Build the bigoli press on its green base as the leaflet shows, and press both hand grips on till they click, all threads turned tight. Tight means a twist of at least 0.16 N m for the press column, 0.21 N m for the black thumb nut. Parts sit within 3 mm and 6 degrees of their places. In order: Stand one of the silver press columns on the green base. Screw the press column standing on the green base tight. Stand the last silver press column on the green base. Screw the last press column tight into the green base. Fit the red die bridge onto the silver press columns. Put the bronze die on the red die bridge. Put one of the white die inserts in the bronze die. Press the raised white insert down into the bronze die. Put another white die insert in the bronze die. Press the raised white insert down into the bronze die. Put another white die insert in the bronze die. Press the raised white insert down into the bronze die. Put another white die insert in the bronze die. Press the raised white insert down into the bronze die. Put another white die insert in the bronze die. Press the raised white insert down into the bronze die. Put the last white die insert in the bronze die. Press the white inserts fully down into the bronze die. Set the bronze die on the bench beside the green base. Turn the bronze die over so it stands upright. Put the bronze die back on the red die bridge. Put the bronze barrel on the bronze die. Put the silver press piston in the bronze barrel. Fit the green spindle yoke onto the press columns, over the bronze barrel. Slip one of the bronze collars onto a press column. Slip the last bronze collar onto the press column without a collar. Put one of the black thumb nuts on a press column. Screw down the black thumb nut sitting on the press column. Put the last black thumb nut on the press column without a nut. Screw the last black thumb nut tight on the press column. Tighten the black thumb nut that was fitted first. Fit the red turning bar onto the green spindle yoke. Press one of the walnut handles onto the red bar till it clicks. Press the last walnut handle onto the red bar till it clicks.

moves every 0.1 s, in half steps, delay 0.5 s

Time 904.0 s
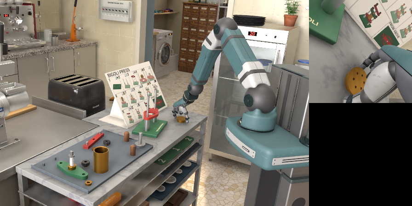C519 R545664658521597515430504571046t515505624i515588625m506544574e576535592

R501502494524478489500
R501504494526478488500
R501506494529480489500
R501506494530482490500
R501506494530482490500
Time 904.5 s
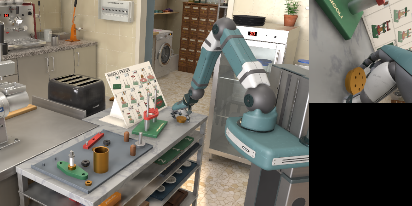C519 R545664658526588539414502552046t515505624i515588626m506544574e575536592

R501506494530484490500
R502506496531486492500
R502508496534488492500
R502508496535488494500
R502508496534490495500
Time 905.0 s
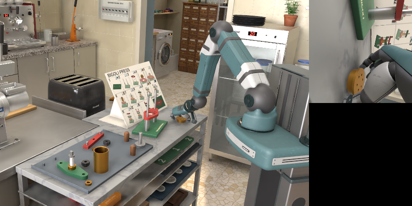C519 R545665657524572565406500534046t515505624i515588626m506544574e572539594

R502506496528492494500
R500504497522496496500
R500502500513498498500
hold
hold
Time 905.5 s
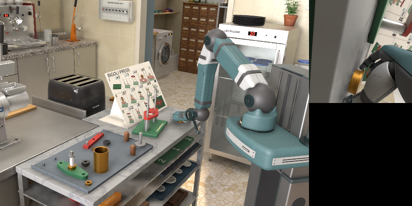C519 R546666657519547586402499521046t515505624i515588626m506544574e568550600

Rt500505500i500496500
hold
Ri500496500
Rt500504500i500495500
Rt500504500
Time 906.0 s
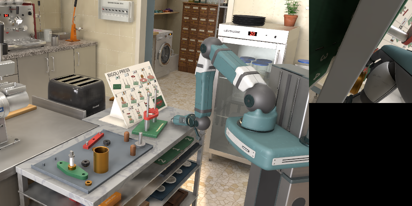C519 R546666657516531594402499517046t515505624i515588626m506544574e566557603

Rt500504500i500495500
Rt500503500i500495500
Rt500503500i500495500
Rt500504500i500495500
Rt500504500i499500500
Rt500501500i500498500
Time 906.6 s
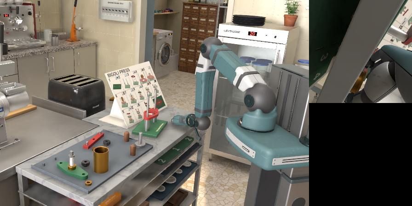C519 R546666657516531594402499517036t515511624i515581626m506544574e566557603

Rt501507499i501491498m500500499
Rt501515498i502483497m500500497
Rt501520496i502479495
Rt501520496m500500497
Rt501522496i502479495m500500497
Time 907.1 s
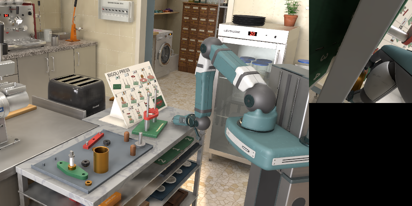C519 R546666657516531594402499517030t515515624i515577626m506544574e566557603

Rm500500497
Rm500500497
Rm500500497
hold
R500492500496500501500m500500497
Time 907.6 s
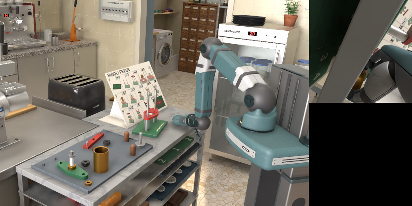C519 R546666657516531594402499517027t516517624i515574625m506544571e566557603

R500484500490502503500
R498476501481504504500
R500474503472506506500t500521495i503478495m500501498
R500474503466510508500
R500476503462514508500
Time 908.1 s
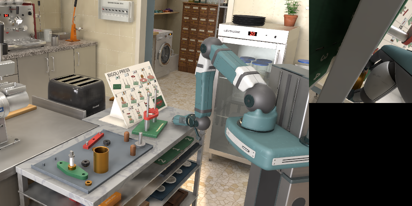C519 R546666657516532593402500517027t516517624i515574625m506544566e566557603

R498478504461516511500
R499480506463518510500
R499480506464520512500
R498482504465522513500
R499484506468524514500
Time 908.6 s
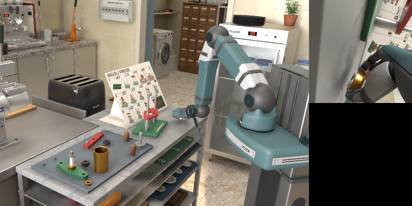C519 R545661657520554582403499524027t516517624i516574625m506545563e570544597

R499490506469526515500
R499494506472528516500
R502496506475530516500
R502496506476530518500
R501494504479532518500
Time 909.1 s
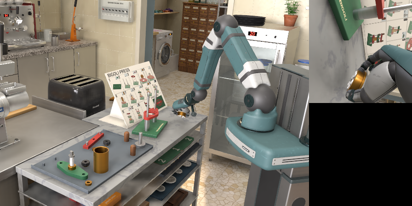C519 R545657657525580554409500542027t515517624i516574625m506545563e575532589

R501496504480532520500
R504498505481532519500
R504498505484534519500
R504496505485534521500
R504498502488534521500
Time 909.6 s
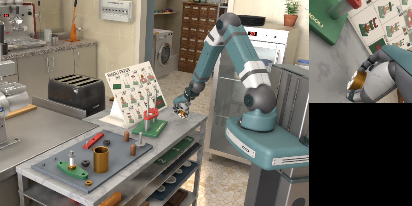C519 R545657658522594525424500565027t515517624i516574625m506545563e578530588

R504498502489534523500
R507498502489536523500
R507498502492536523500
R506498501495534524500
R506500498495534524500
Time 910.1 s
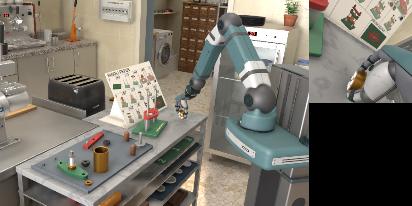C519 R545656658508600504449500586027t515517624i516574625m506545563e579530588

R507500500496534525500t503521496
R507500500496534525500
R506500498499532526500
R506500498501532529500
R505500496503530530500
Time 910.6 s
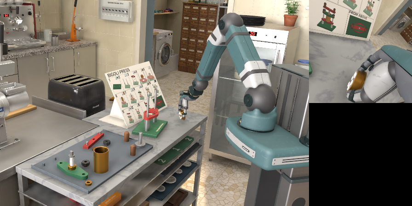C519 R546657658485599498480499598027t514517624i516574625m506545563e580530589

R505502496505528531500
R506502495508528531500
R506504495509526533500
R505502496510524534500
R504504495510522534500
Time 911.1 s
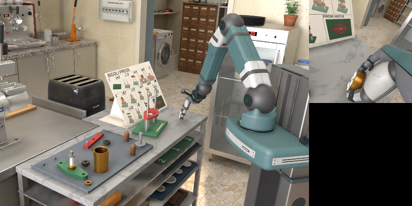C519 R546657658460592505512500599027t515517624i516574625m506545563e581531590

R504504495513520535500
R504506495516518535500
R504506495519514536500
R502506496520512537500
R503506498520510537500
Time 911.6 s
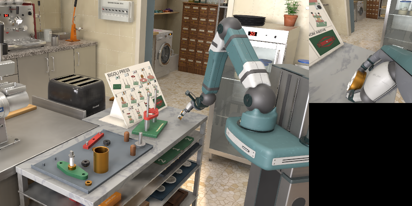C519 R547657658437574524536500593027t515517624i516574625m506545563e581535594

R503506498520508535500
R502506496518506531500
R500504497515504524500
R500502500509502513500
hold
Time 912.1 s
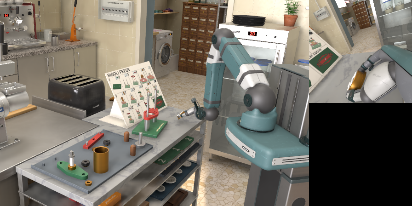C519 R547657657422544544549500587027t515517624i516574625m506545563e577547602

hold
hold
R500504500t503519497i501482496
R500508500t503517497i501483496
R500512500t503516497i501485497
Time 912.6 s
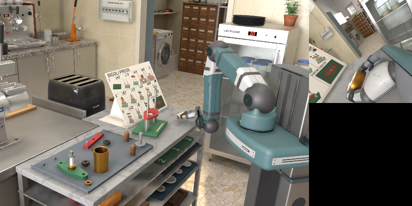C519 R547658657417521551552500585027t515517624i516574625m506545563e575561609

R500514500t502515498i502486498
R500512500t502514498
R500510500i502487498
R502508499t501513498
R502504499
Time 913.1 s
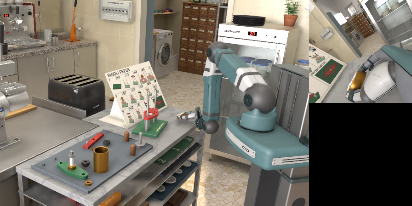C519 R547659657417521551552500585028t515517624i515574625m506545563e575563609

R502504499t501512498
R503506498
R505506496496500495500
R505504496493500490500
R505504496492500489500
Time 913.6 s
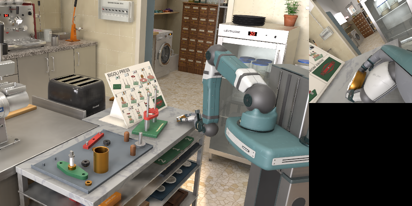C519 R547662657417521551552500585028t515517624i515575626m506545563e574566610

R505504496492498486500
R504504499491498484500
R503504500491498484500
R502504499491498487500
R502502499493498490500
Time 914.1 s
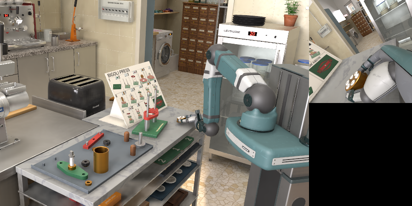C519 R548664657418526551552500585028t515517624i515575626m506545563e575566610

hold
R502502499498500497500
R499502498499500498500
hold
R500498500
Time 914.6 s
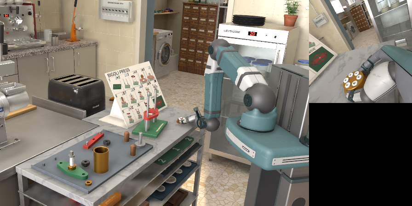C519 R549666656421540546551500586028t515517624i515575626m506545563e576560609

hold
R500500500
hold
hold
R500498500
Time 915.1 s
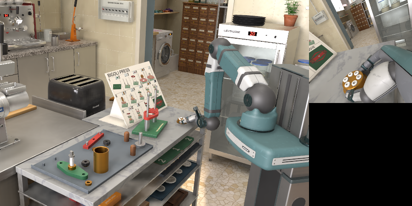C519 R549666656422542546550500586027t516517624i516574626m506545563e576558608

hold
R500500500
hold
Rt500509499i501491498
Rt500503500i500497500
Rt500499500i500501500
Rt500497500i500503500
Rt500495500i500505500
Rt500492500i500509500m500499505
Rt500496500i500507500m500498507
Ri500503500m500498508
R500500500499500498500m500500506
R499496498497498492500m500501504
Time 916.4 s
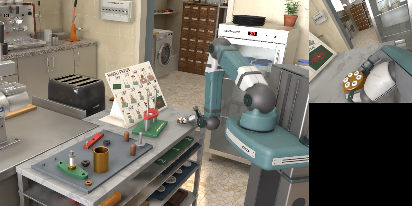C519 R549666656422542546551500586030t515515624i515576626m506545563e577558608

R497490500492496486500
R497484502488492477500
R497482502486490471500m500500501
R497482502485488469500
R497482502486486471500
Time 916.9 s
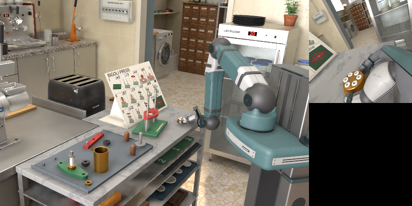C519 R549666656422543545550500586039t515509624i515584626m506543571e577558608

R497484502486484471500
R498484504487484469500t500505500i500495500
R498484504489482471500i500491500
R495486504490480473500i500496500
R494490502493478473500t500504500i500495500
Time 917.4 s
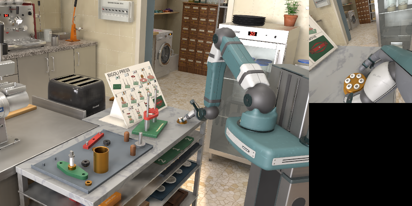C519 R549663656430563534543500590039t515509624i515584626m506543574e579545601

R494492499495476474500
R493494498495476474500t500504500
R494496495495476476500t500501500i500498500
R494498495497474475500t500504500i500494499m500500499
R494498495499472476500t500502500i500500499m500500501
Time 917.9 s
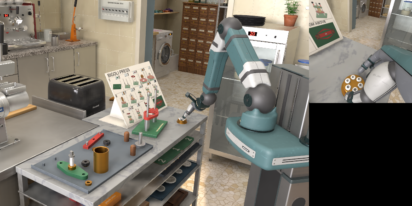C519 R549659657446583515528500596031t516514624i515577626m506543574e581534594

R494498495501472477500i500501500m500500501
R494498495502472479500m500500501
R492498493502472479500
R492498493503472480500
R492498493506472481500
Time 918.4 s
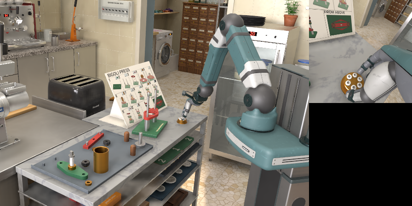C519 R548659655466594502505500600025t515518624i515573626m506543574e581531590

R494500492506472481500
R495500494505476484500
R495500496503482488500
R498500497502490493500
R499500498
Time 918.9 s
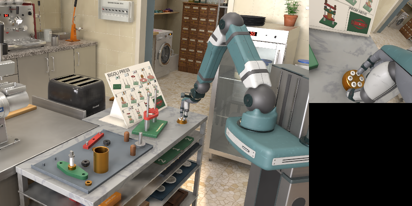C519 R547658653487599497478500598024t516519624i515574626m506543575e580530588

hold
hold
hold
R497506500500500500500
R496514501
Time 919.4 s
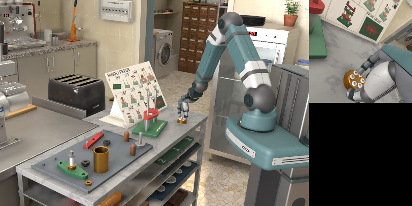C519 R547658652500600500459500591024t516519624i515574626m506543575e580529588

R497516500
R500516497
R504520495
R502524493i500502500
R502524496
R504524495
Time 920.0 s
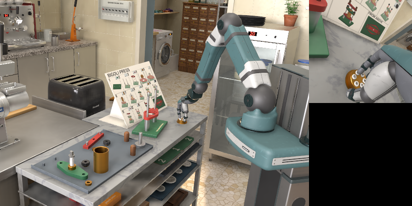C519 R546660652500600500459500591024t516519624i515573625m506543575e579530588

hold
hold
R502508499i500502502
R503498500
R504500502
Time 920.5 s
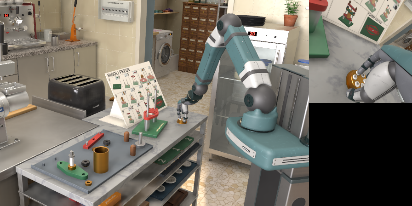C519 R546661652498600503459497591024t516519624i515573624m506543575e578531589

R506506501
R506516498i499501500
R508526497
R508536494
R508542491
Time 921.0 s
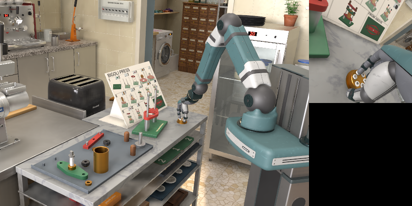C519 R546660652499600501459499591025t516519624i515575626m506543575e579531589

R508544491
hold
hold
R508530497
R507518500
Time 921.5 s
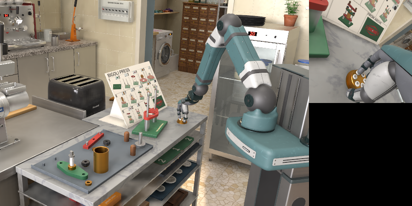C519 R546661652498600504459496591024t516519624i515575625m506543575e578531589

R507506502i500500501
R505494504t499493500i499507501
R504488509t499490500i499511500
R503484518496502498500t500492500i500510500
R502488523i500503499
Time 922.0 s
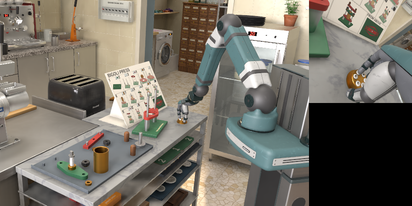C519 R546661652498600505459495591025t516519624i515575625m506543575e578531589

R501494524500502500500i501499500
R500500517500502500500t500499500
hold
hold
hold
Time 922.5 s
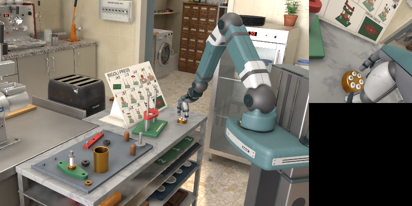C519 R547658654500600500460500592038t515511624i514585626m506543575e580530588

hold
R500514500
R502526499
R500528500
R500524500
hold
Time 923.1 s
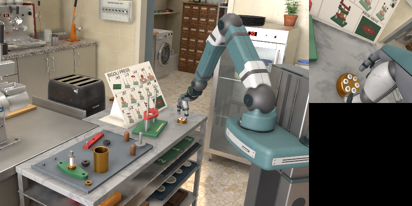C519 R547658657500600500461500592039t515510624i515584626m506543575e580531589

R500504500
hold
Rt500505500i500497500
hold
Ri500497500
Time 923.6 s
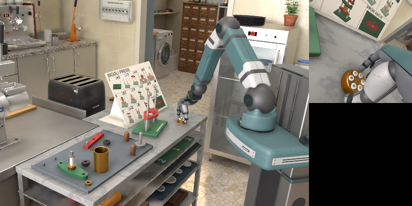C519 R547664657500600500461500592039t515510624i515584626m506543575e579534592

Rt500504500i500496500
Ri500495500
Rt500503500i500494500
Rt500504500i500497500
Rt500499500i500498499
Rt500505499i500492498m500500499
Rt501511498i501486497m500500497
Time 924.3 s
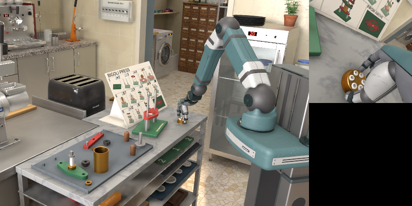C519 R547664657500600500461500592032t515515624i515580626m506543575e578535593

Rt501517497i502483497
Rm500500497
Rm500500497
Rm500500497
Rm500500497
hold
Rm500500497
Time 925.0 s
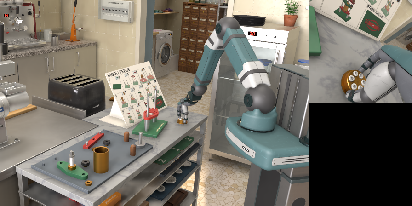C519 R547664657500600500461500592027t515517624i515575625m506543572e578535593

R500490500
R500474500m500500497
R500448500
R502422499m500501498
R500404500
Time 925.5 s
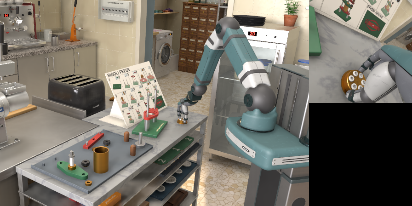C519 R547664657500600500461500592027t515517624i516575625m506544568e578535593

R500400500
R496398498
R490398493500498500500
R475404483500494500500
R457412472500490500500
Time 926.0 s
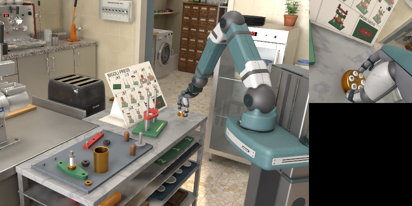C519 R547651657500600500461500592027t515517624i516575625m506544564e581528587

R441424464500486500500
R431440457499482498500
R423452450499480498500
R418458446500480500500
R417460444498480501500
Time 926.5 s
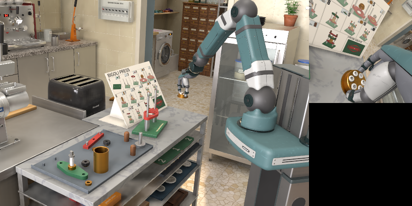C519 R543624655500600500458500591028t515517624i516575625m506545564e587516570

R417462444498480501500
R419476448500482500500
R424498451500482500500
R438528459500486500500
R457562472500492503500
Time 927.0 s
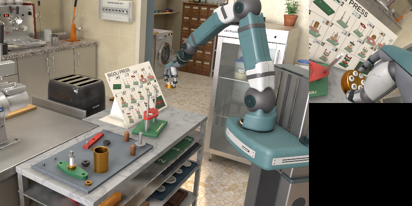C519 R524610642500600500442500582028t515517624i516575625m506545564e587512559

R478586484500496503500
R490592493500498500500
R498590497
R500586497
R502570499
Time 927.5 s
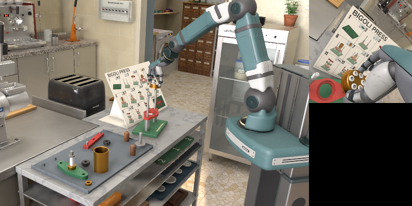C519 R506610630500600500430500572028t515517624i516575625m506545564e582512557

R500550500t502516497m500501499
R500526500
hold
hold
hold
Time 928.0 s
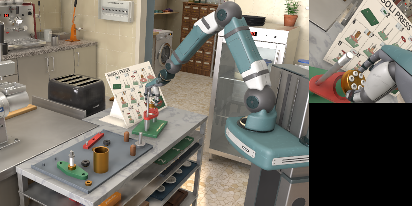C519 R504635629500600499429501571028t515517624i516575625m506545564e572519566

hold
hold
hold
hold
hold
R500504500
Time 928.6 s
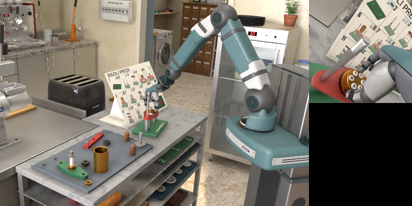C519 R504640629500600500429500571028t516517624i516575625m506546563e568522569

R500512500
R498514501
R498510501
R500504500
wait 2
R502500499505492496500
R502498496510482493500
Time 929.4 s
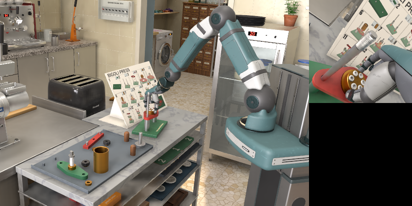C519 R503642629500600500429500571028t516517624i516575625m506546563e567523570

R501498494510478490500
R499500496510480490500
R499500498506488495500
hold
hold
